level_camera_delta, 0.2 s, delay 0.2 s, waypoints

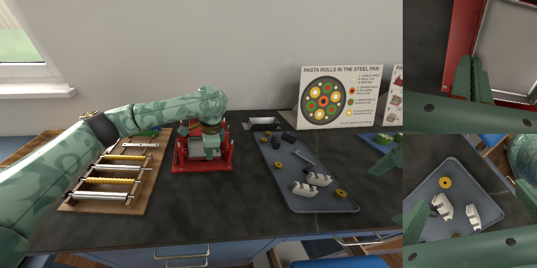R 405 281 144, 0 100 1, -45 1 -89, 110. L 28 368 326, 1 100 0, -6 0 100, 2. Base. Head 12 39. Camera 1339, 0 63 77, 100 0 0

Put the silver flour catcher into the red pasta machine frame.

R499500500500500500500 L500506500500500500498 B500500501
